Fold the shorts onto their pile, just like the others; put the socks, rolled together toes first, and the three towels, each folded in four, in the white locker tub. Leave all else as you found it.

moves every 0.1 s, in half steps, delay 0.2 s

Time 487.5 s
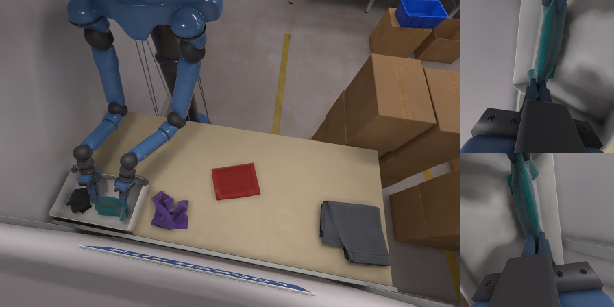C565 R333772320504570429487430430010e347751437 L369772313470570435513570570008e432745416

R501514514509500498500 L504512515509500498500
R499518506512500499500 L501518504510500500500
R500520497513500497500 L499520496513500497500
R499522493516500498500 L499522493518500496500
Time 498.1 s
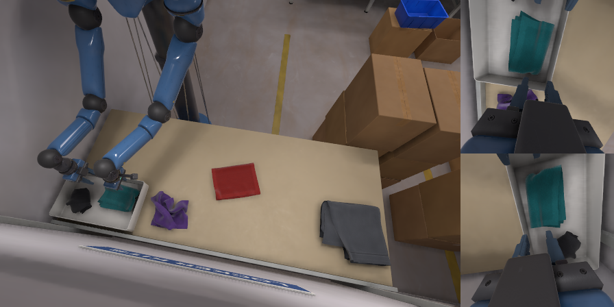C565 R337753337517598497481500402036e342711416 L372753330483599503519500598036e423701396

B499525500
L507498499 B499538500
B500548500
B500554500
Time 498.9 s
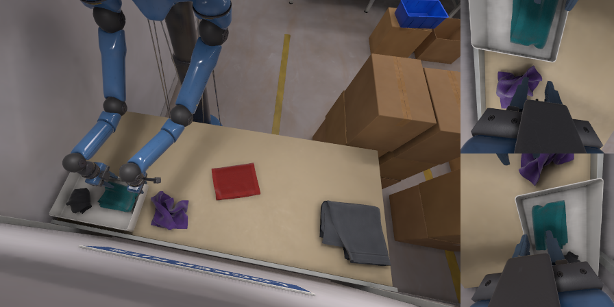C565 R365753332517599497481500402036e370710410 L401753325483598504519500598036e451701391

R492502503499500498500 B500522500
hold
hold
hold
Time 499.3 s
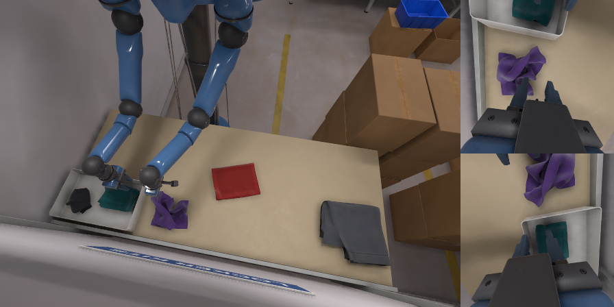C565 R381753329517599497481500402036e386711408 L417753322483598504519500598036e467701388

hold
hold
hold
hold
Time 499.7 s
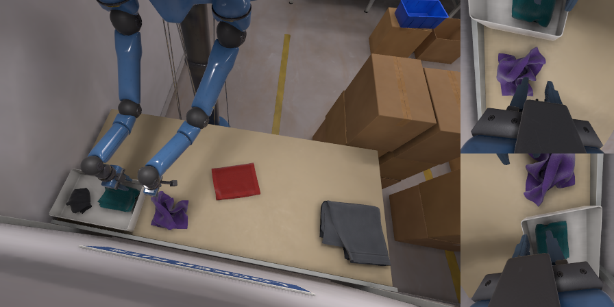C565 R379753329518598497481500402036e385711408 L414753322484599503519500598036e467701388

hold
hold
hold
R510504503499510498500 L513502495496508498500
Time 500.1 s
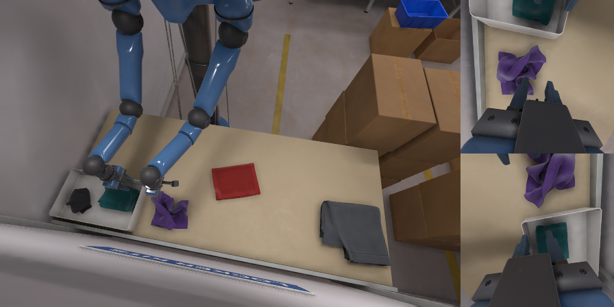C565 R381753329517598497481500402036e386711408 L416753322483599504519500598036e467701388

R522508503499518498500 L531504488491516495500
R531510504497522500500 L540506486489520493500
R532512503496524498500 L542506485489522493503
R531514504498526497500 L542508482488524491500
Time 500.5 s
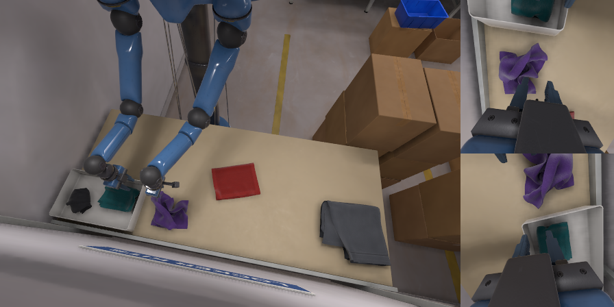C565 R382754329518598495474500403036e387712409 L418754321485599501525503597036e468703389

R532514505498528497500 L539510482488526491500
R534514504495530497500 L538510478487528493500
R534516504495532497503 L540512476485528491500
R536516504496532498500 L541512478485528491500
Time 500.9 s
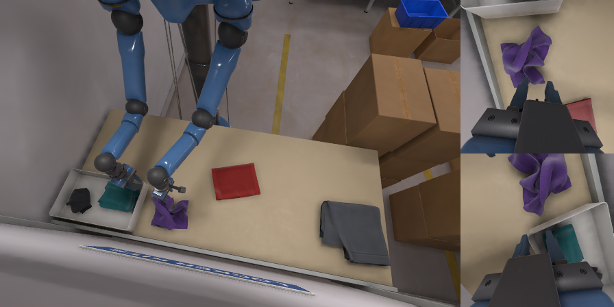C565 R390757330518598489455498410036e390716414 L428756317491599495543509590039e472706390

R539516505496532498500 L540512476484530490500
R541516506496534495500 L537514476484530490500
R538516506496534495500 L533516477484530490503
R539518505495534497500 L532516475484532490500
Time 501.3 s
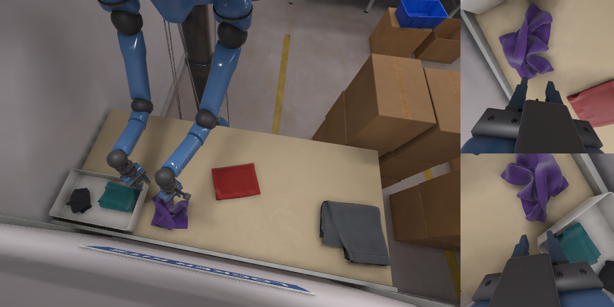C565 R398761331516597481434496425039e394721420 L437758311495599485563514576039e475709391

R539518505495534497500 L530516477483532491500
R538516506495536497500 L526516477483532491500
R539518508495536497500 L521518478485532491500
R538518506496534498500 L519518475485530491500
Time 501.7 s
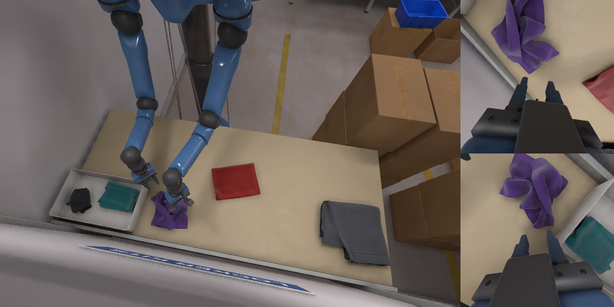C565 R408765332512596473415496448039e400725427 L445763305498596472582518554042e479713395

R536516504498532497503 L516518475484530490500
R536516504496532495500 L513520475484530490500
R535516506495532497500 L512520473485528491500
R532514505496530498500 L509518473487526493500
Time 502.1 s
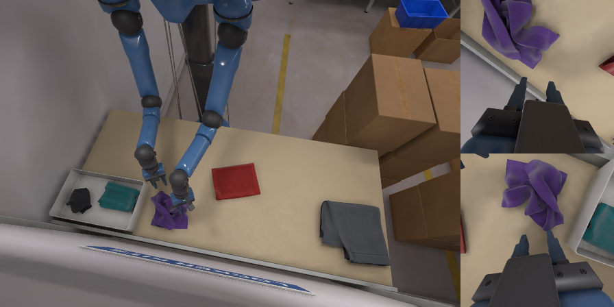C565 R415769333507595469405497469039e402727430 L448766301497593463593516534042e481715396

R532512505498528497500 L506518475487526493500
R529512505498526497500 L503518475487524493500
R526514505496524498500 L502518476488522494500
R525512506496524498500 L501516479489520493500
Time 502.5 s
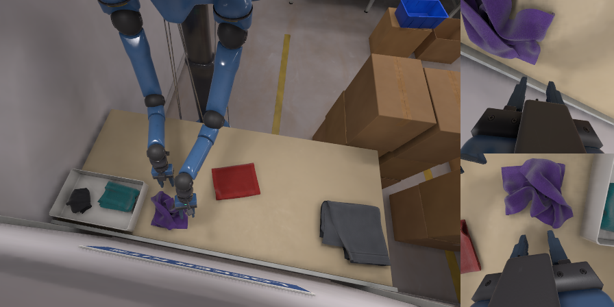C565 R423772334501594465400498492042e406728432 L450771294494589454599512511042e483715395

R522510506498520497500 L501514482491518495500
R512506503499512498500 L500508490493512498500
hold
hold
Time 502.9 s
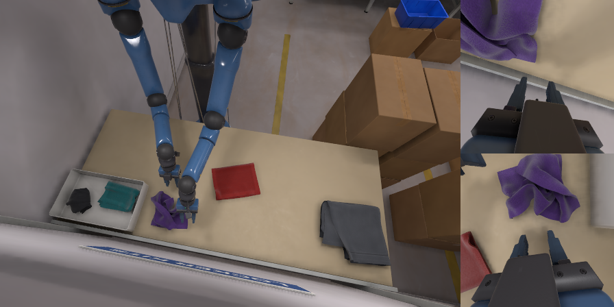C565 R428775335496593463401500510042e408728434 L450775289491585448600508495042e484714394

R500498500 L500498500
hold
hold
R502500499
L502498499
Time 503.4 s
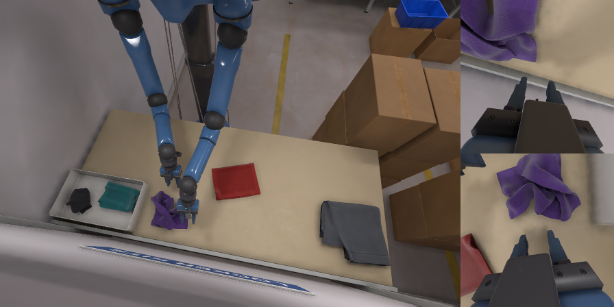C565 R429775335495593463401500512042e409728433 L450775289490585448599507493042e484714394

hold
R500498500
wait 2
R500504500 L500504500
R500518500e500518500 L500518500e499516498
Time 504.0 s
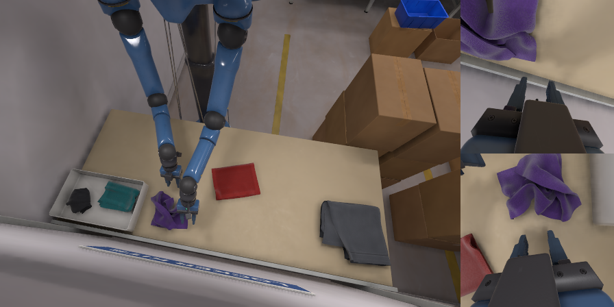C565 R429775335495593463401500512042e409728433 L451775289490585448599507493042e484714394

R500534500e500536500 L500532500e499534498
R500542500e500542500 L500542500e499542498
R500540500e500540500 L500540500e499540498
R500532500e500538500 L500532500e500538500
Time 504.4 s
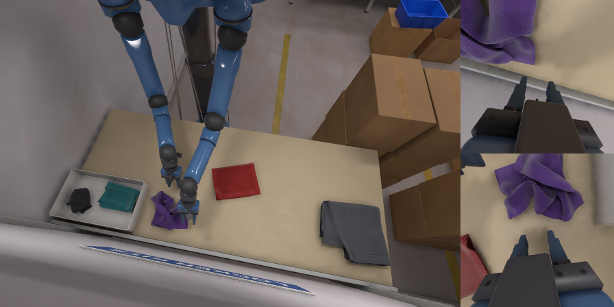C565 R429780335495593463401500512042e409731433 L451779289490585448599507493042e484718394

R500516500e500524500 L500518500e500524500
hold
hold
hold
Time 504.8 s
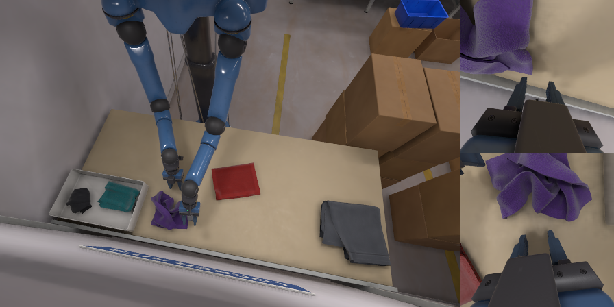C565 R429787335495593463401500512042e409739433 L451787289490585448599507493042e484726394

hold
R495500504 L493504501500498497500
R489500506 L487508500
R485500507 L483510498501498494500
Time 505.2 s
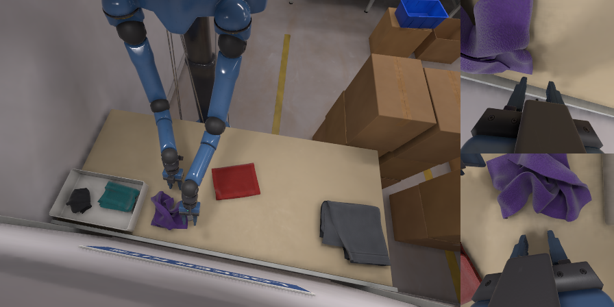C565 R429786335496593463401500512042e409739433 L451786289490585448599507493042e484725394

R484500505 L480510498499498493503
R484500505 L478512497499498493500
R482500506 L480516498
R482500506 L480514498500500497500
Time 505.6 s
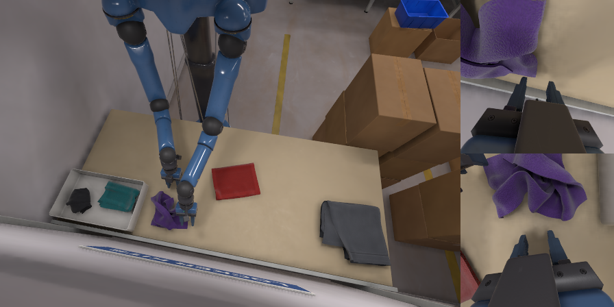C565 R426786336496593463401500512042e408740435 L447788288494585448600503495042e480722391

R484500505 L482514499
R487500505 L484512500499500498500
R488500504 L486510501
R492500503 L490504500
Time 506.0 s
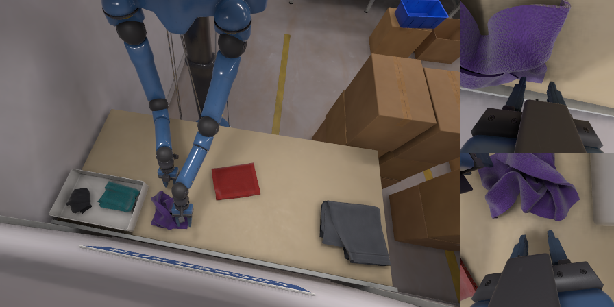C565 R422786337496593463401500512042e406740436 L443792288497585448600500495045e476717387

hold
L503500500500500500497
hold
hold
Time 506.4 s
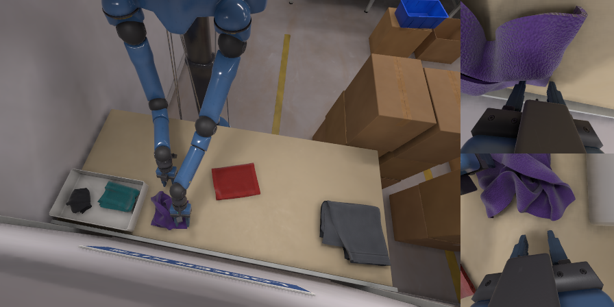C565 R420787338496593463401500512042e405741437 L441793288498585447600500495045e474714386

R500498500 L500500500500500500509
hold
hold
hold
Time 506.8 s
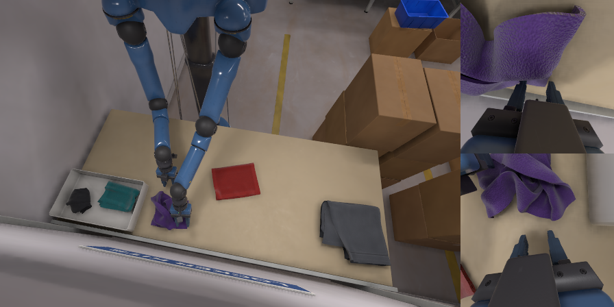C565 R420786338495593463401500512042e405741437 L441794288498585447600500495042e474714386

hold
L499502498
hold
L500504497
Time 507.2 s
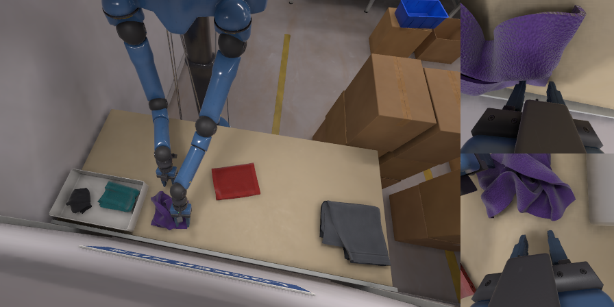C565 R420786338495593463401500512042e405741437 L441794288498585447600500495044e474714386

hold
L502506499
hold
hold
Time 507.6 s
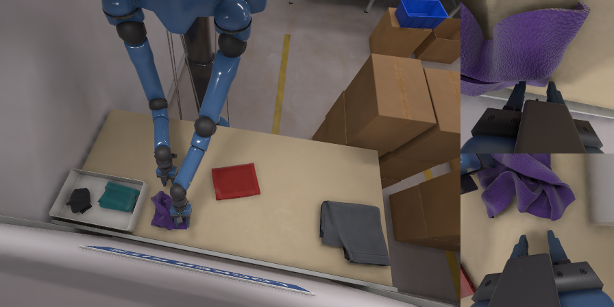C565 R420786338495593463401500512042e405741437 L441794287497585447600500495044e474712384

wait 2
L501504502502500499493
L501506502
L502506499500498500493
L503506500500498500497
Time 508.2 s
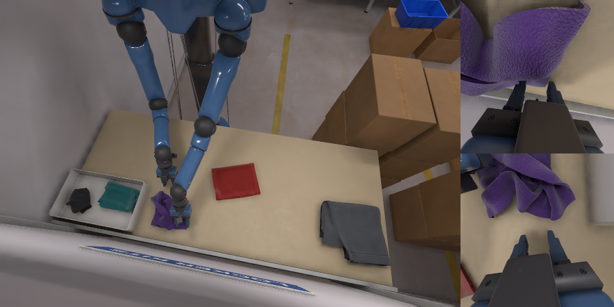C565 R420786338495593463401500512042e405741437 L441794287497585447600500495044e473711384

hold
L504506502500500497500
hold
L504508502
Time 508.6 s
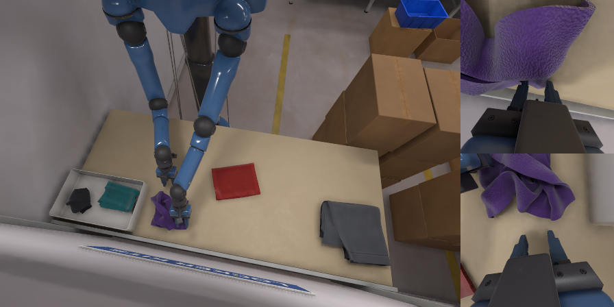C565 R420786338496593463401500512042e405741437 L440794287497585447600501496036e473711383

hold
L504508502
L504508502502500499493
hold
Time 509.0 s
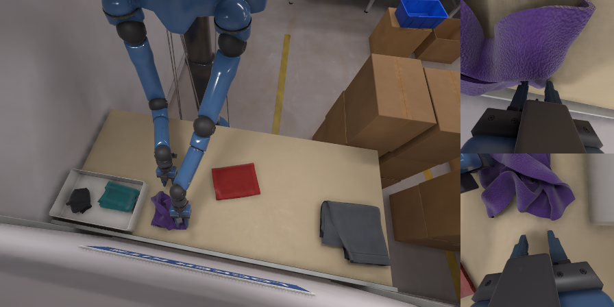C565 R420786338496593463401500512042e405741437 L440794287497585447600500495036e473710383

L504508502502500499493
hold
L504508502500500497497
hold
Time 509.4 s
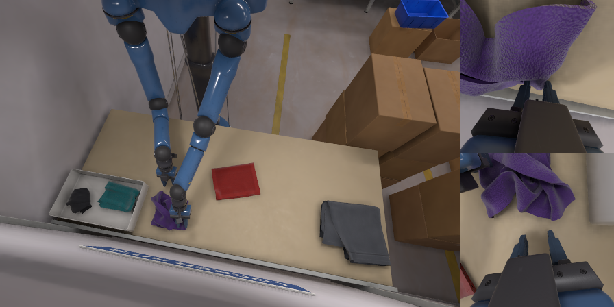C565 R420786338496593463401500512042e405741437 L440794286497585447600501495029e473710383

hold
hold
L506508501502498499493
hold
L505508503502500499497
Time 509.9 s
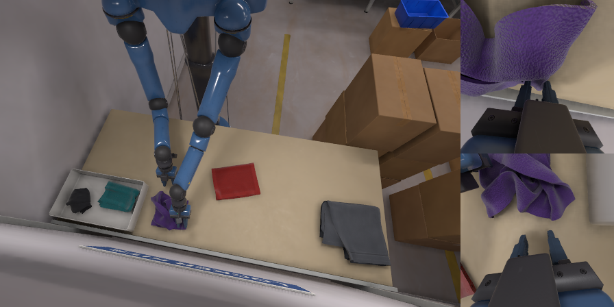C565 R420786338496593463401500512042e405741437 L440794286497585447600500495026e473709382

hold
L505508503502500499493
hold
L505510503502500499496
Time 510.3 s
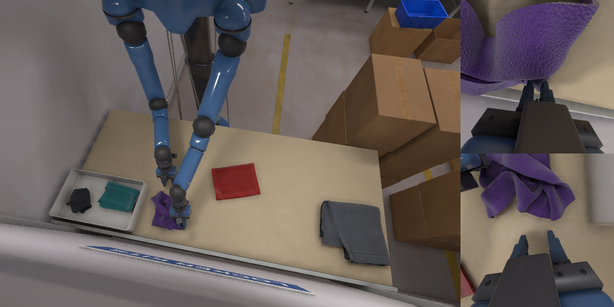C565 R420786338496593463401500512042e405741437 L440794286497585447600501495017e473709382

hold
L505508503502500499497
hold
L504510502500500500497
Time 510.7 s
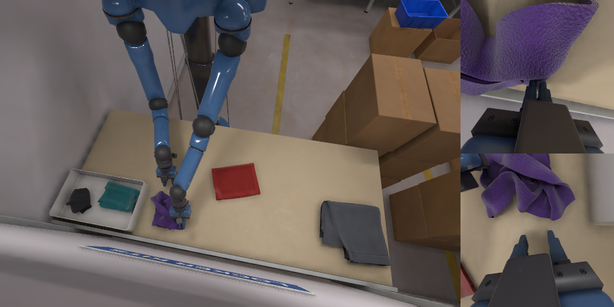C565 R420786338496593462401500512042e405741437 L440794286497585447600501495009e472708381

hold
hold
hold
L511500501500498497500
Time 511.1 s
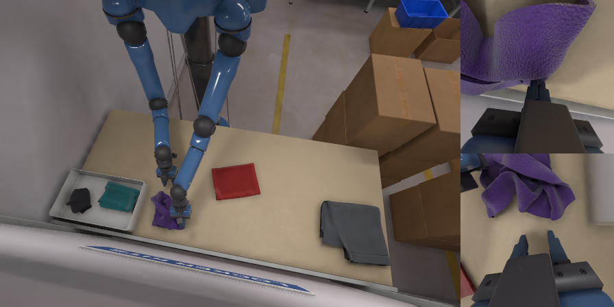C565 R420786338495593462401500512042e405741437 L441794286497585447600501495005e473709382

L517492502
L521484501502500499500
L524478502502500499500
L527478502500496500500
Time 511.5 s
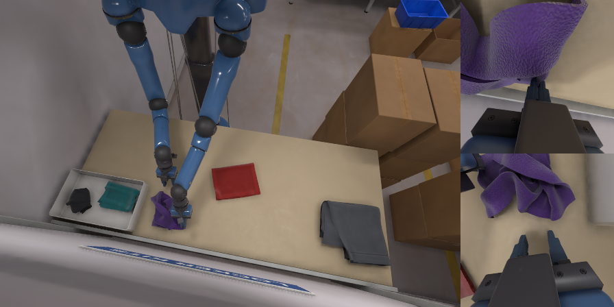C565 R420786338496593463401500512042e405741437 L442793286498585447600500496005e475714385

L530480499501490502500
R508498494500498500500 L533480500502486503500
R517496486500496500503 L533480500501486504500
R522494483500494500500 L536482500501486504500
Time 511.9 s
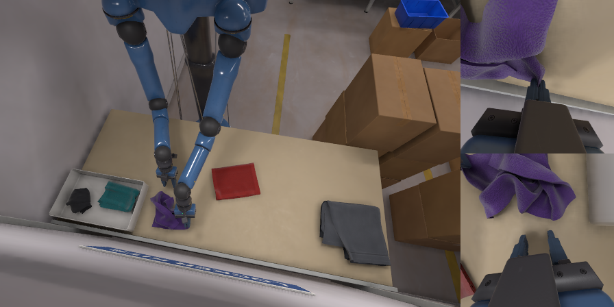C565 R420786338496593463401500512042e405741437 L448789286499585448600500499005e479719388

R523494484500494500504 L537482499501486504500
R526492482500492500500 L536484500502488503500
R528490481500492500500 L534486501502488503500
R528490478500492500500 L533488500501488504500
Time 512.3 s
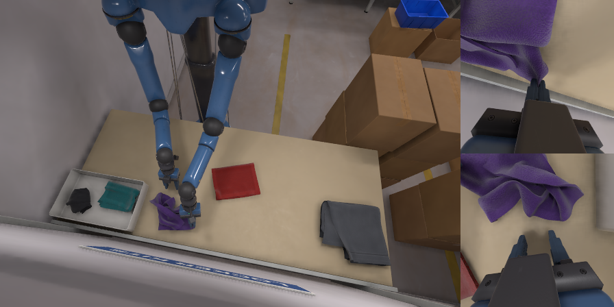C565 R425785334497593463400500508046e407739433 L456785286502586449599504510005e482722391

R528492478500492500503 L533490500501488504500
R528492478500492500500 L530492499502488503500
R528492481500492500500 L526494500501490502500
R525492480500494500500 L514496499
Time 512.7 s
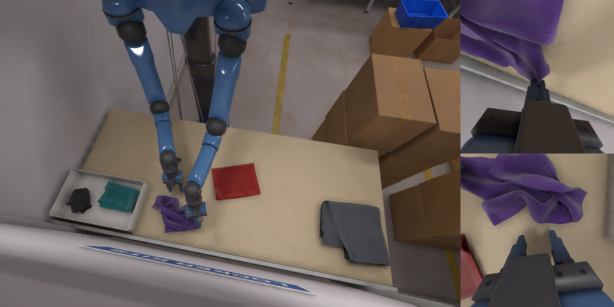C565 R431783329499593463400500502049e410736428 L463782286503587450598507519005e486724391

R524492482500494500503 L506498501
R520492484499494498500
R519494488499496498500
R512496493500498500500
